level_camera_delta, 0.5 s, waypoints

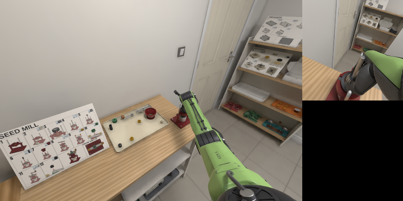R 241 588 685, -18 95 26, 80 -1 60, 15, tips 15 28 124, 15 70 125, 6 45 63, -10 43 56. Base. Camera 1581, 0 61 80, 100 0 0

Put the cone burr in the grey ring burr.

R500499500500500500505t500495500i500505500m500500501r500500500
